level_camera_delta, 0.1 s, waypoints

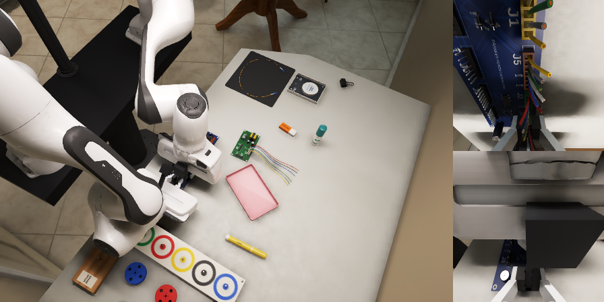R -118 825 361, 45 41 79, 87 0 -49, 7. L -84 833 390, -9 98 -16, 87 0 -50, 7. Camera 859, 3 87 49, 100 -4 0

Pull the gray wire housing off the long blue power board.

R501507503500500500493 L499499499506500497493
